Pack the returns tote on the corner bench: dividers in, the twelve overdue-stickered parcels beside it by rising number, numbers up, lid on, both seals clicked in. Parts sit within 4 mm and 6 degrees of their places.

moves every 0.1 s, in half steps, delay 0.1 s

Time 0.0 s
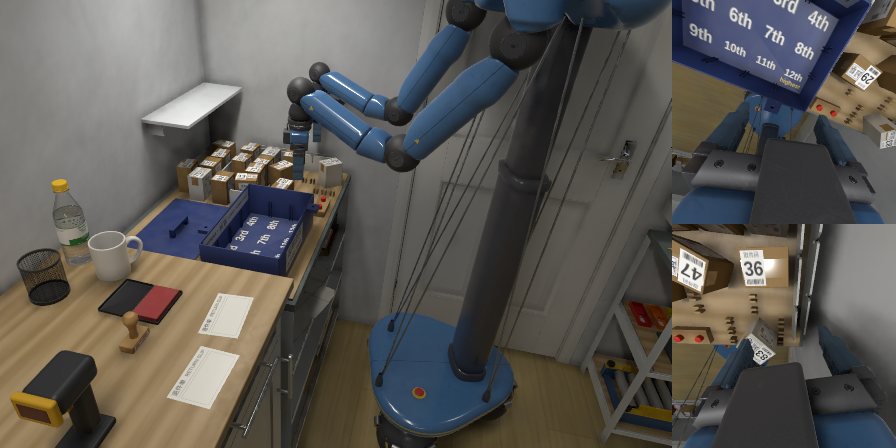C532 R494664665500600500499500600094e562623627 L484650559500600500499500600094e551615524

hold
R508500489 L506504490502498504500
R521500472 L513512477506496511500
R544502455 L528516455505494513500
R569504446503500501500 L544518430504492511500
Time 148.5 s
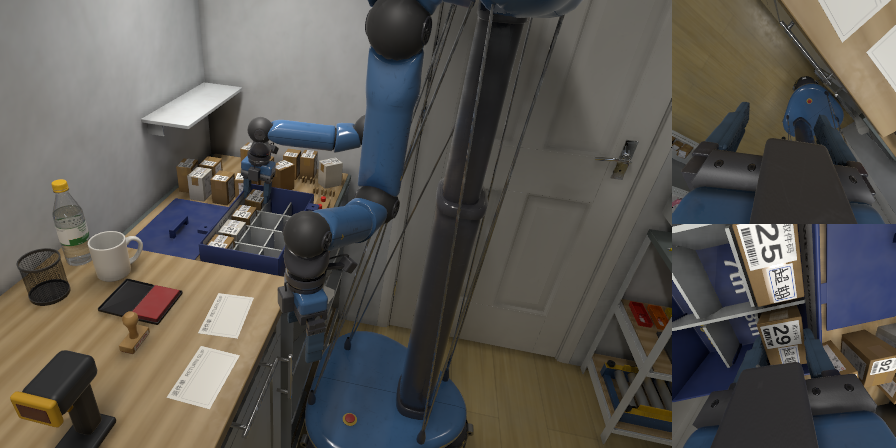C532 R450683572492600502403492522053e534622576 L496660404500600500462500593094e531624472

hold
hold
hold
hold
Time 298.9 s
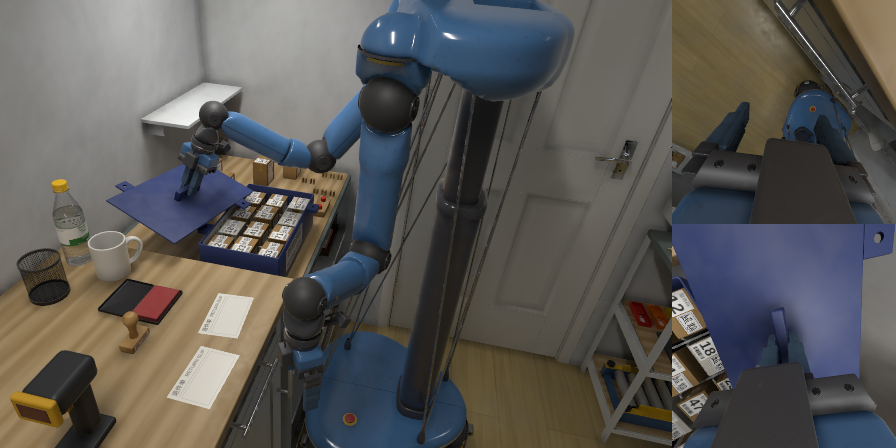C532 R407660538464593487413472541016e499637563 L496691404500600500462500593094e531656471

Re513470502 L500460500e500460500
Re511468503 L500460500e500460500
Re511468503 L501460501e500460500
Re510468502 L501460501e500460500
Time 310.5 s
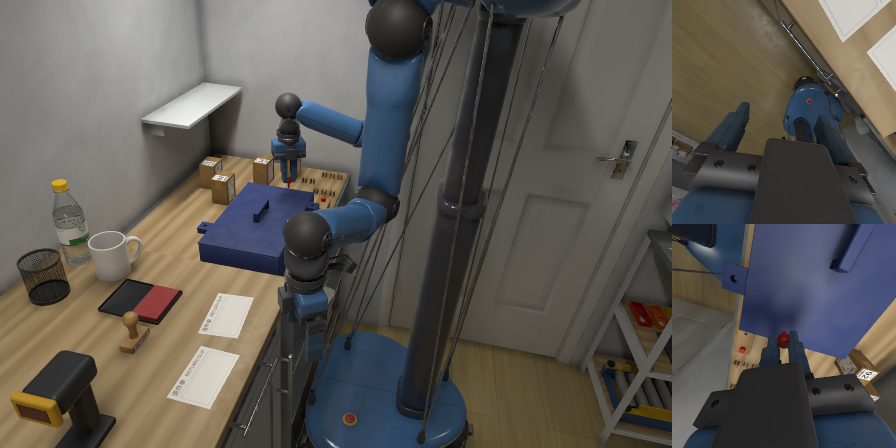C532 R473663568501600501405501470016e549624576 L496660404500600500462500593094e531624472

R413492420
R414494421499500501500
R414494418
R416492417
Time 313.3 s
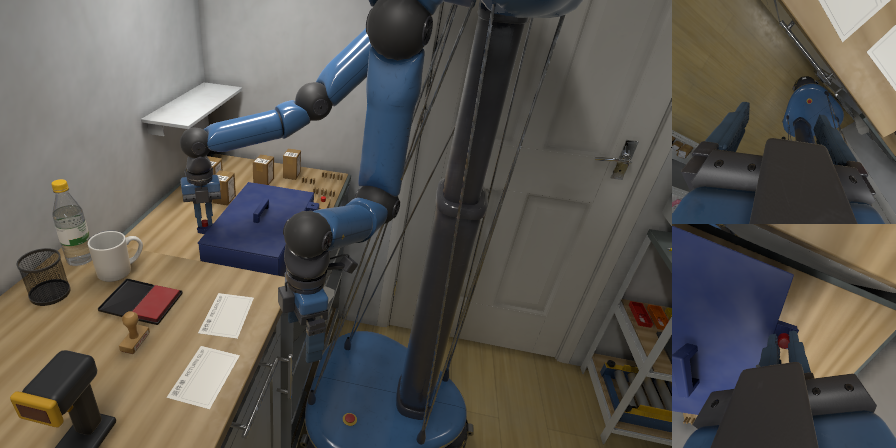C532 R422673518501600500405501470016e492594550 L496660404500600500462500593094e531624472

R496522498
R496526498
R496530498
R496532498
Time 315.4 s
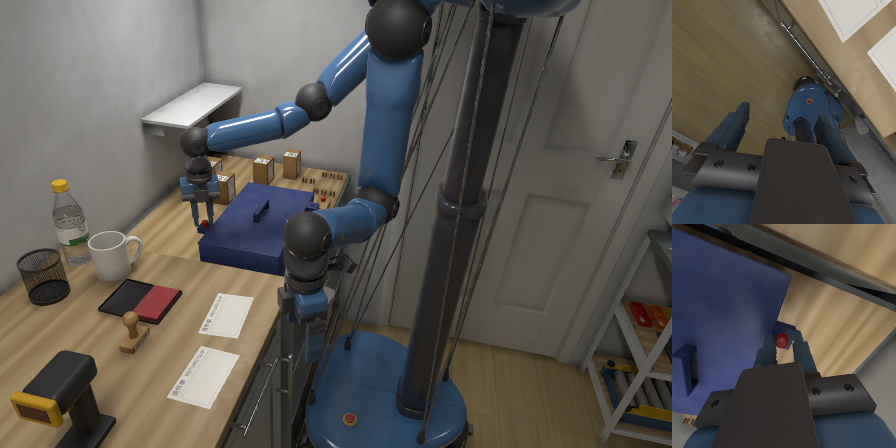C532 R422672518500600500405500470026e493595550 L496660404500600500462500593094e531624472

R519472521
R532482536
R541492549501498499500
R551502564
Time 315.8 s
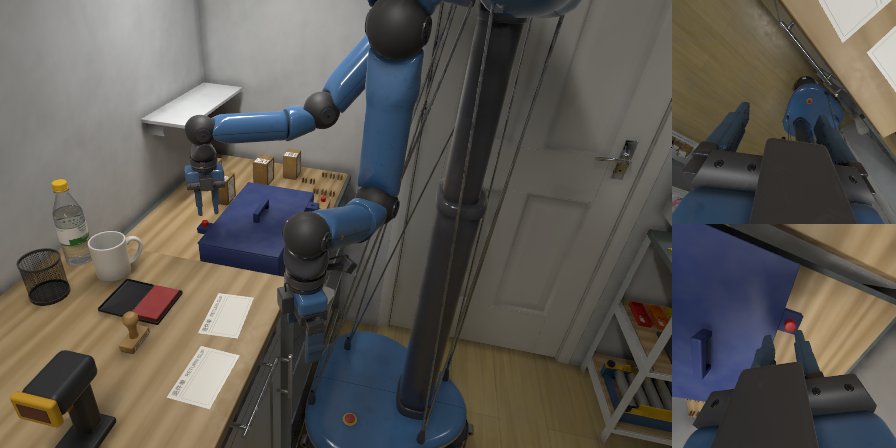C532 R426666523500600500405500470030e500602554 L496660404500600500462500593094e531624472

R562510576
R570516585501500501500
R575516591501498501500
R578514591
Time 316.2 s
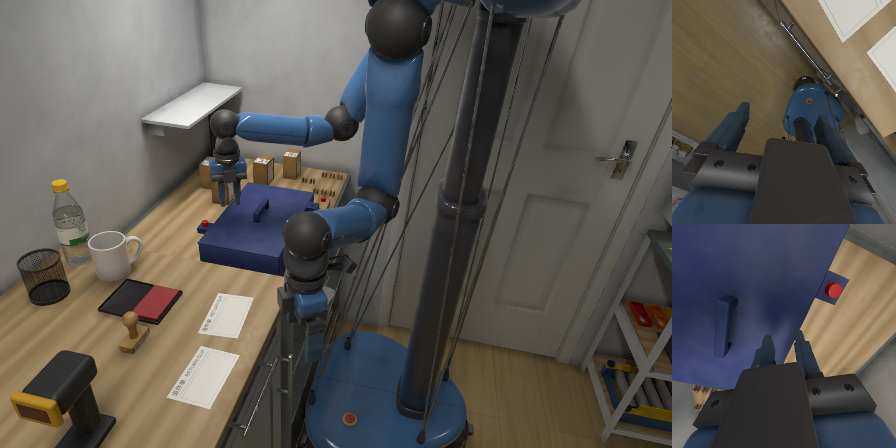C532 R439667538499600500405499469030e515614564 L496660404500600500462500593094e531624472

R580512590
R584508586
R589506582
R589504582500502497500
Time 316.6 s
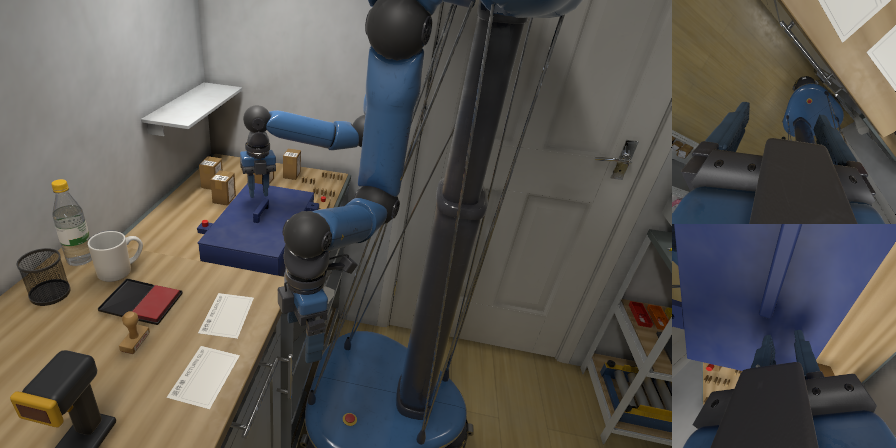C532 R459670560499600500405499468030e540623575 L496660404500600500462500593094e531624472

R587502583
R586502584500502500500
R586506584
R583514584
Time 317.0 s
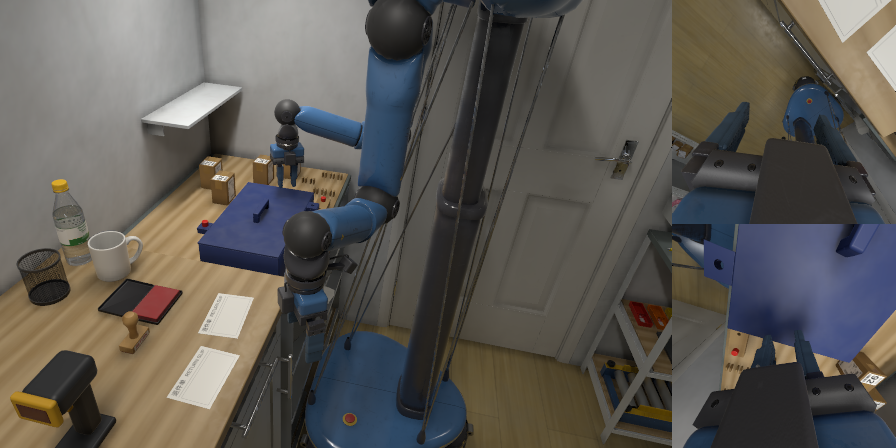C532 R476670576499600499405499470030e555624577 L496660404500600500462500593094e531624472

R580524584
R577536581
R569544575
R553546557
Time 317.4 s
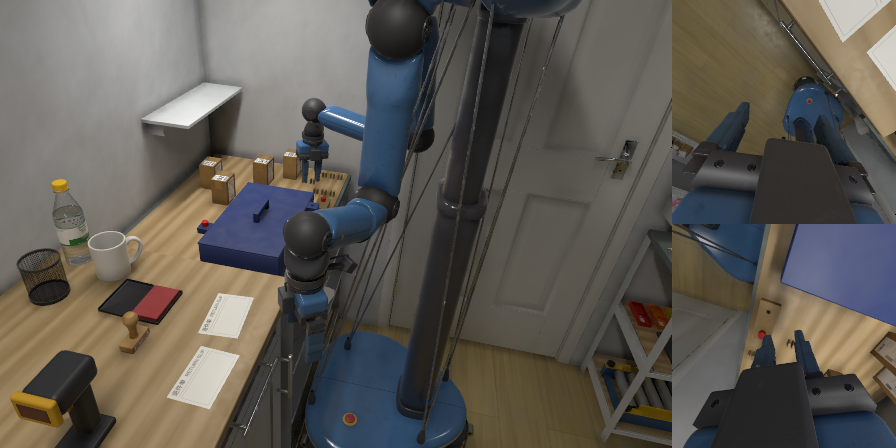C532 R494675594499600499405499470030e570622572 L496660404500600500462500593094e531624472

R535542539
R518536524
R509526513
R505514506501500499500
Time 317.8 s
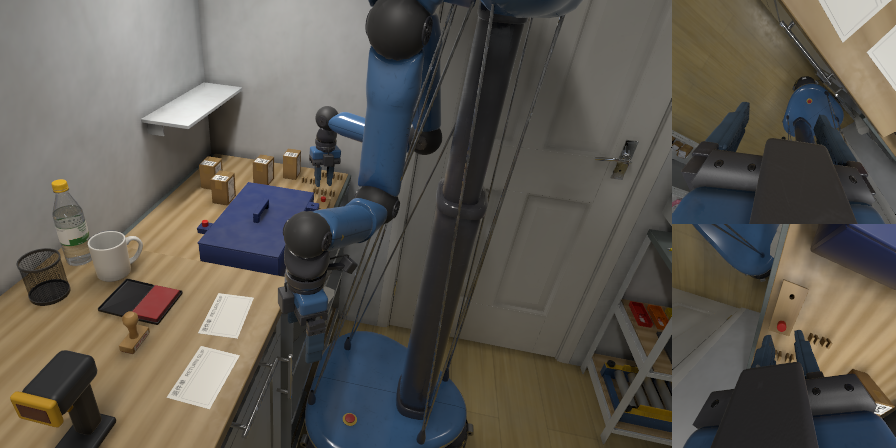C532 R502684604499600499405499470030e573621567 L496660404500600500462500593094e531624472

hold
hold
hold
hold
R499514501
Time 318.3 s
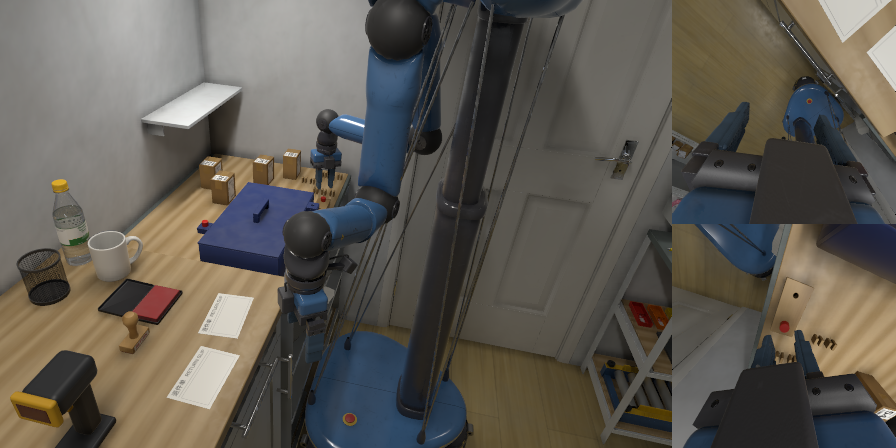C532 R503685604500600500405500470030e573621566 L496660404500600500462500593094e531624472

R497530503
R498536504
R500534503
R500530500
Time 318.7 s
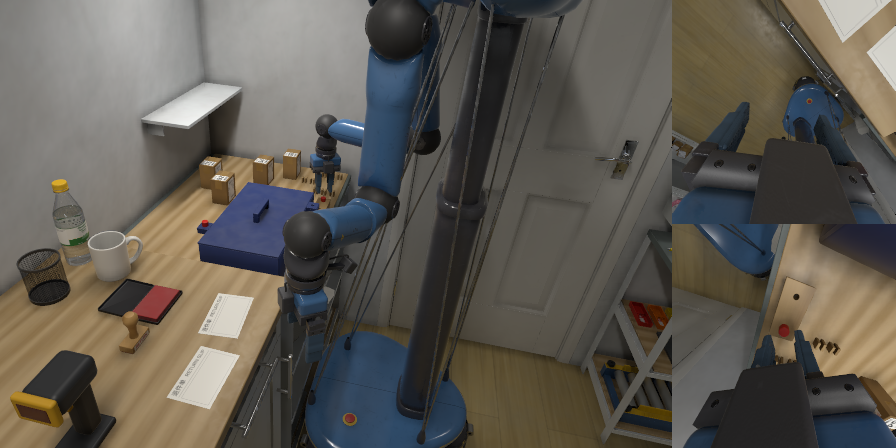C532 R503692605500600500405500470030e572621567 L496660404500600500462500593094e531624472

R500524500
R500518500
R500512500500502500470
R500508500
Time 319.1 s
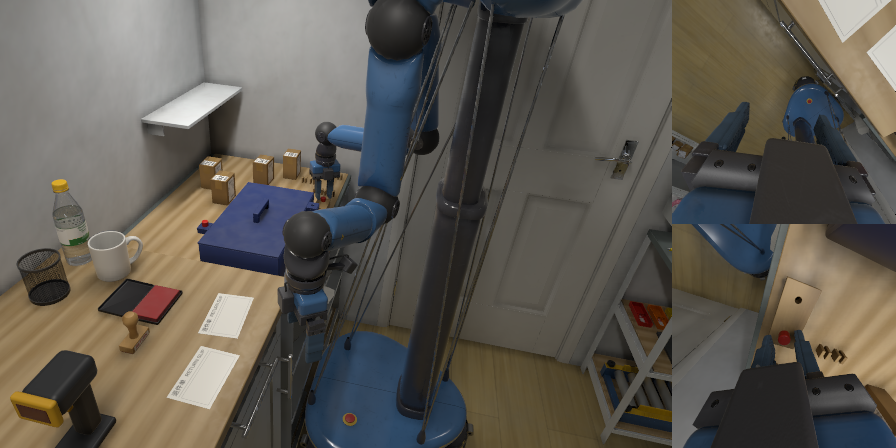C532 R503697605500600500405500470030e571622567 L496660404500600500462500593094e531624472

R500506500
hold
hold
hold
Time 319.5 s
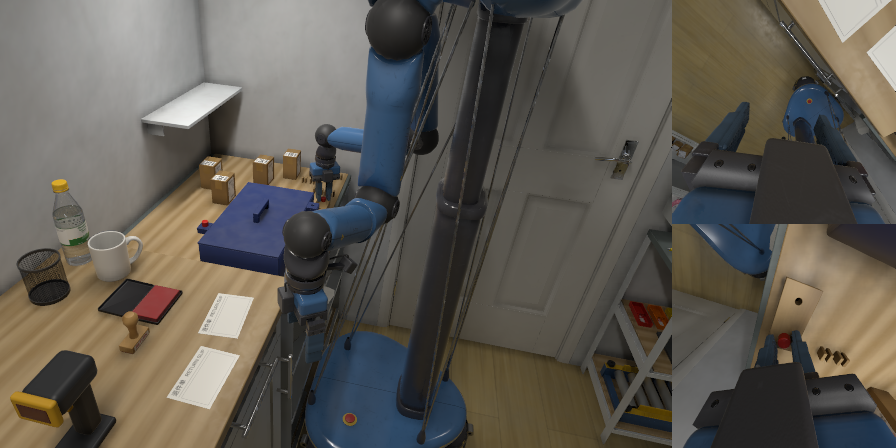C532 R503698605500600500404500471017e571622567 L496660404500600500462500593094e531624472

hold
hold
hold
R500482500
R500462500
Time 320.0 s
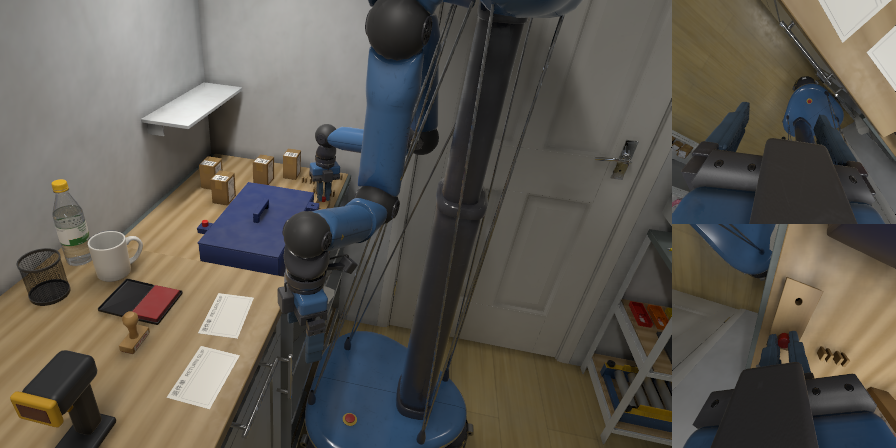C532 R503696605500600500404500471016e571622567 L496660404500600500462500593094e531624472

R499448496
R498442486
R494430463
R490420437
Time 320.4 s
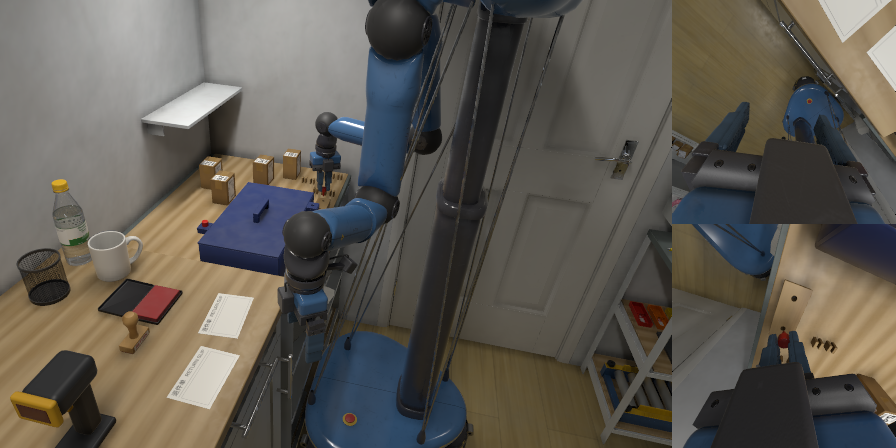C532 R502686602500600500404500471016e573621567 L496660404500600500462500593094e531624472

R486420418
R484428407
R483440403
R483450400497498500500
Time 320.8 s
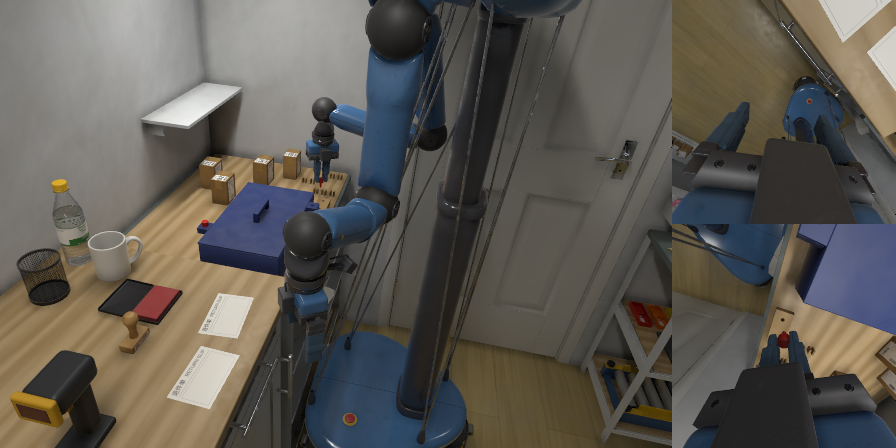C532 R499667582500600501404500471016e578621575 L496660404500600500462500593094e531624472

R482460398
R482472398
R484490413
R487504431
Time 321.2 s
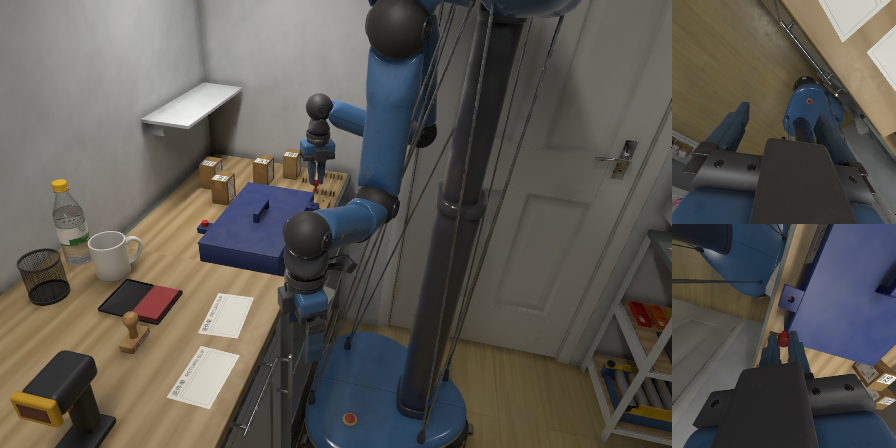C532 R496661563500600500405500470016e572622581 L496660404500600500462500593094e531624472

R492512451
R496514471
R498510489500500500500
hold
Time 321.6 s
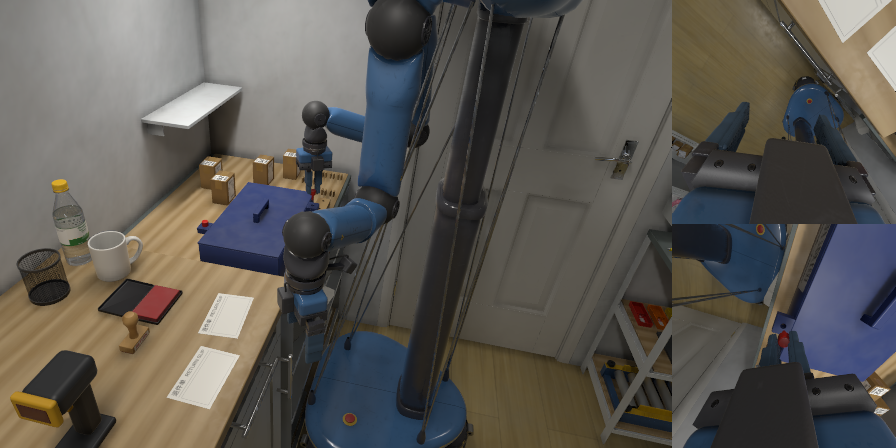C532 R494664554500600500405500470016e567623582 L496660404500600500462500593094e531624472

hold
R500500500
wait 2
R500510500
R500520497
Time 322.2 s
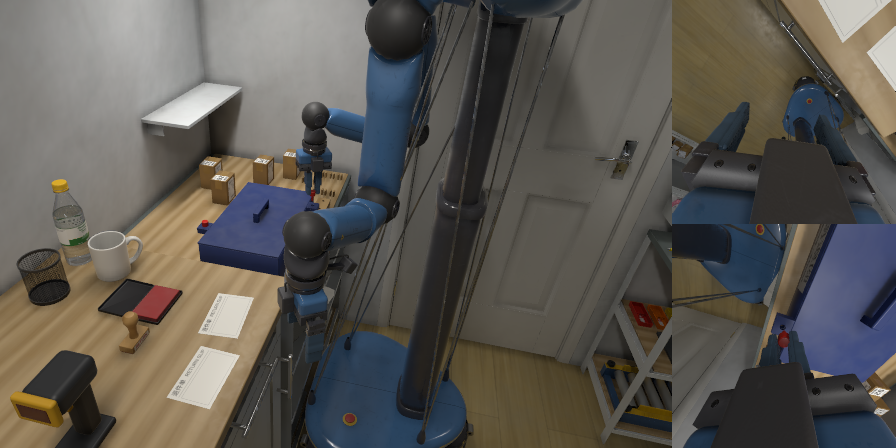C532 R494664554500600500405500470016e567623582 L496660404500600500462500593094e531624472

R501524499
R500522500
R500520500
R500518500
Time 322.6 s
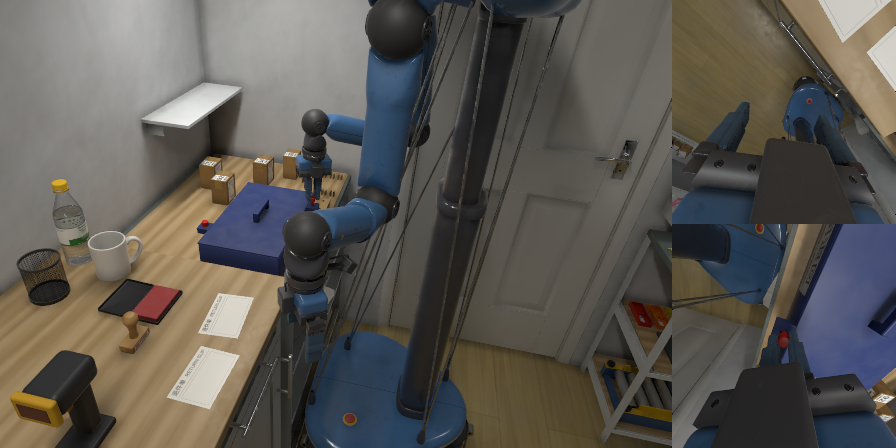C532 R494670553500600500405500470016e568623582 L496660404500600500462500593094e531624472

R499516499
R497518500
R497516500
R496516496
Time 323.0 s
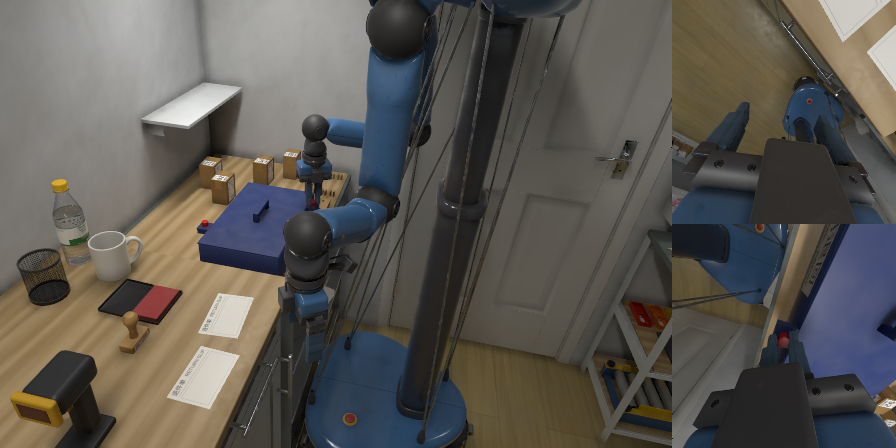C532 R495672554500600500405501470016e568622582 L496660404500600500462500593094e531624472

R496520496
R496526498
R495530497
R495530497
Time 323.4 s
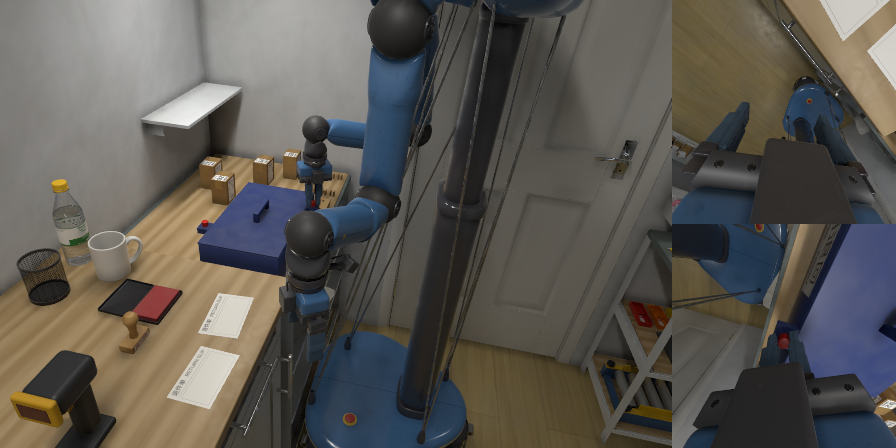C532 R495674554500600500405500470017e568622582 L497660404500600500462500593094e531624472

R495526497
hold
hold
hold
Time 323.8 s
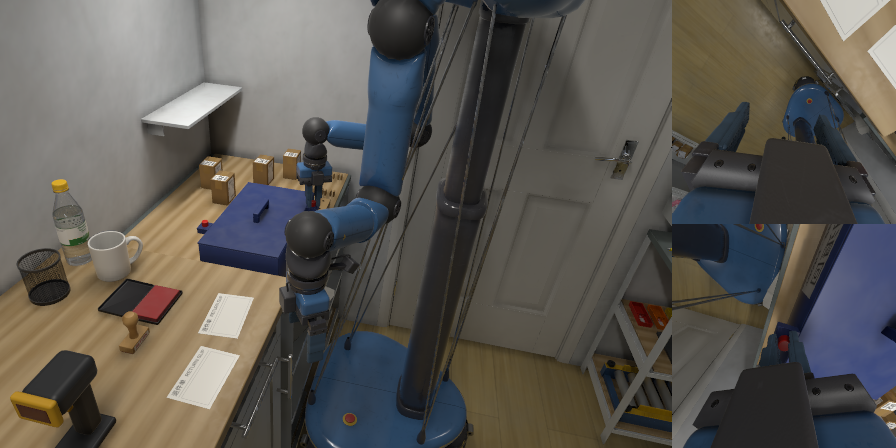C532 R495674554500600501405500470016e568622582 L497660404500600500462500593094e531624472

R495508497
R495498497
R495494497
hold
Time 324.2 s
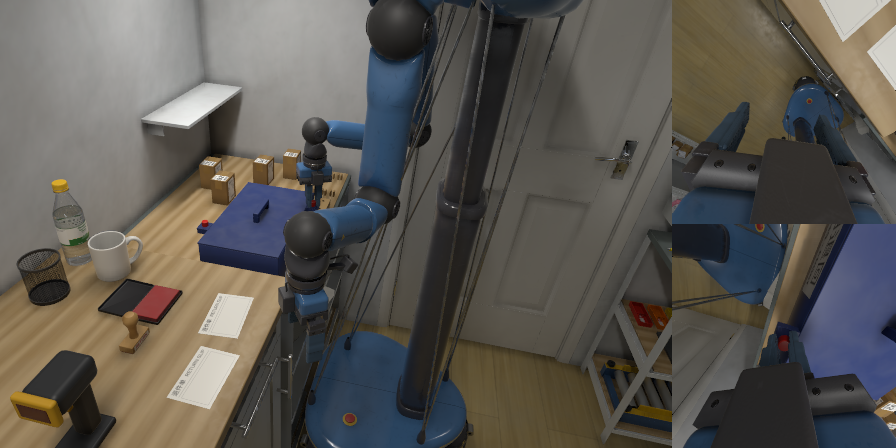C532 R495674554501600501405501470016e568623583 L496660404500600500462500593094e531624472

hold
hold
hold
hold
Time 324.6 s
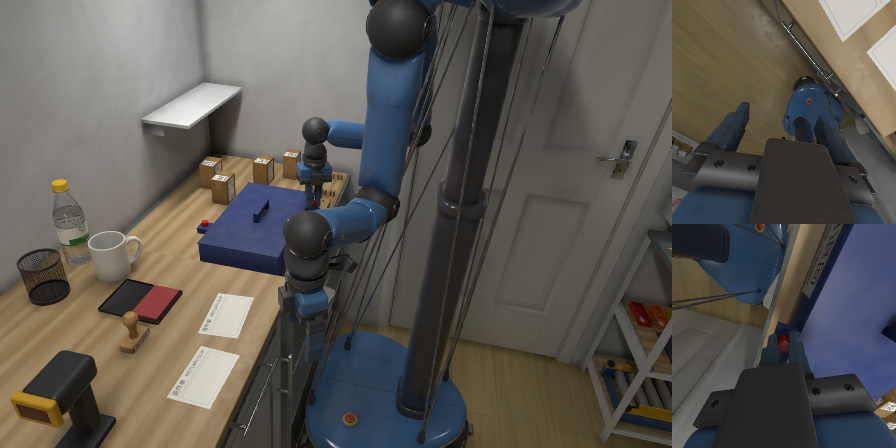C532 R495674554500600500405501470016e568622583 L496660404500600500462500593094e531624472

hold
R495494497499500501510
hold
hold
hold
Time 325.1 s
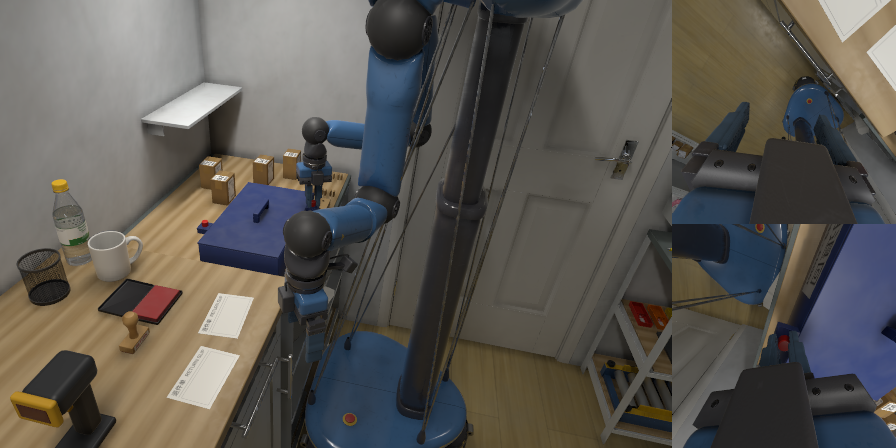C532 R495674554501600500405501470016e568622583 L496660404500600500462500593094e531624472

hold
hold
R500492503
R501474507
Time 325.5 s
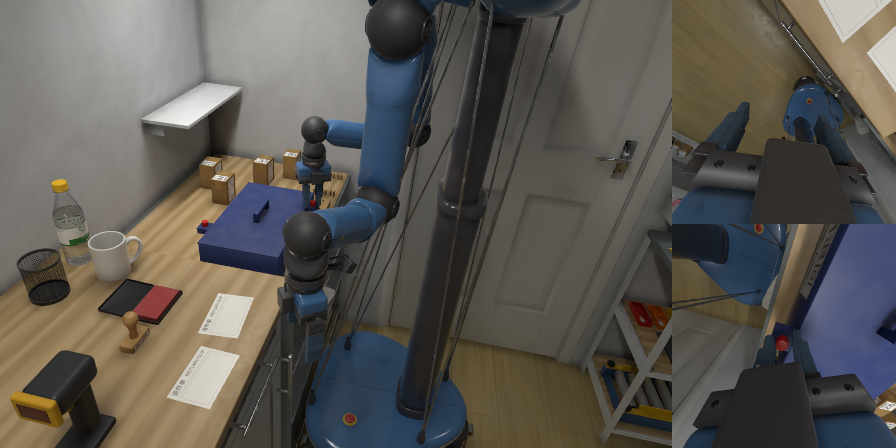C532 R494674553500600500405500470026e568622582 L496660404500600500462500593094e531624472

R506458522501500504534
R513450550501500507500
R518450580504500510500
R522456601503500513500
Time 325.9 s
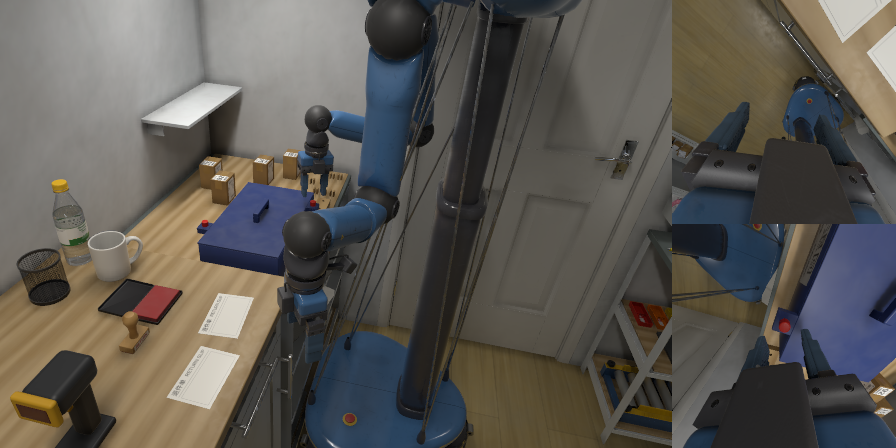C532 R495666559497600500405497470055e572622583 L496660404500600500462500593094e531624472

R524464599503500513500
R521472583504500510500
R513480560504500507500
R507486542502500506500
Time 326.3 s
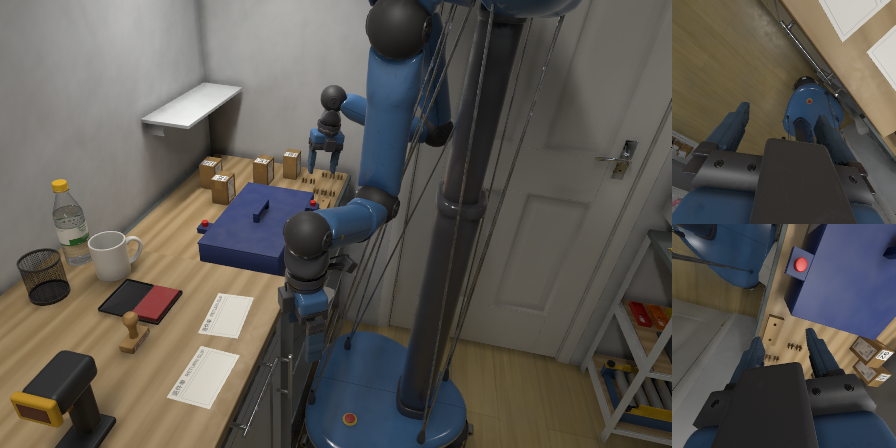C532 R500657581488599502405489470060e585618574 L496660404500600500462500593094e531624472

R504492526503500503500
hold
hold
hold
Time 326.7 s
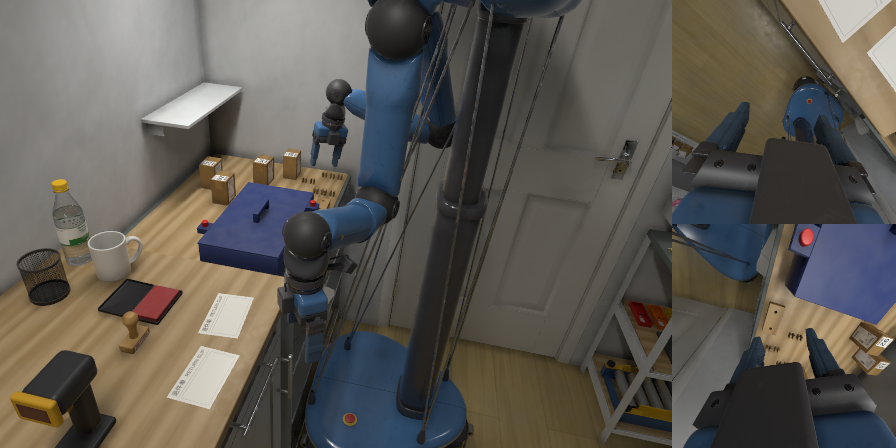C532 R501655585486599503406487469060e586618572 L496660404500600500462500593094e531624472

hold
hold
hold
hold
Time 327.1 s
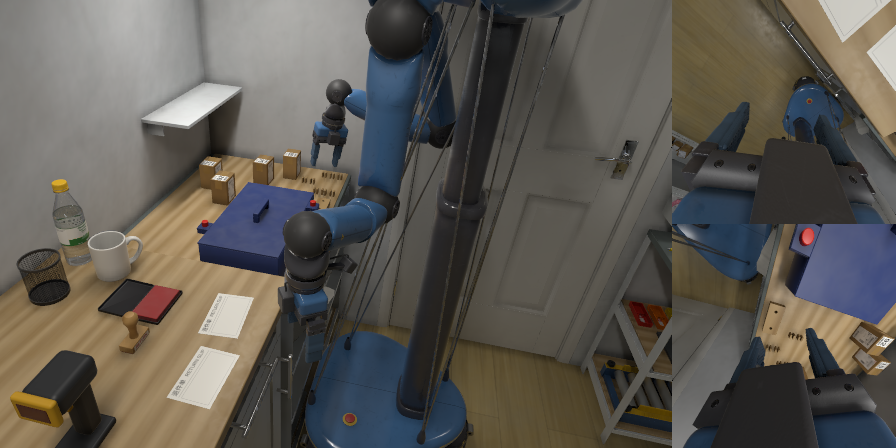C532 R501655585486599503406487469060e586618572 L496660404500600500462500593094e531624472

hold
hold
hold
hold
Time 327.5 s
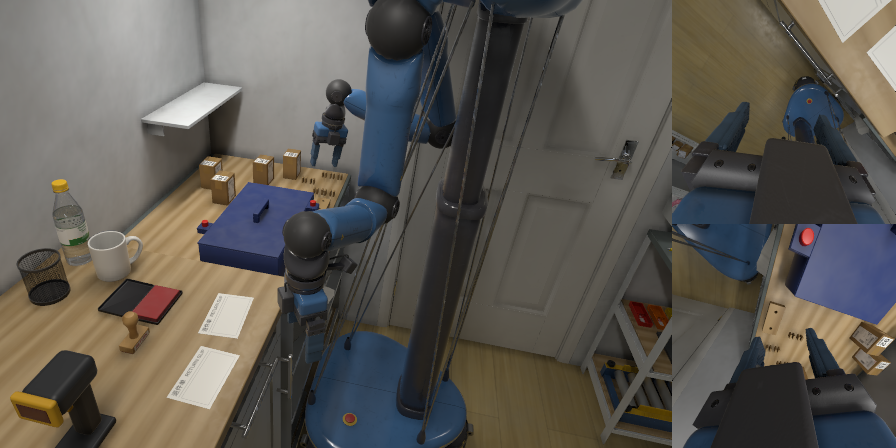C532 R501655585486599503406487469060e586618572 L496660404500600500462500593094e531624472

done
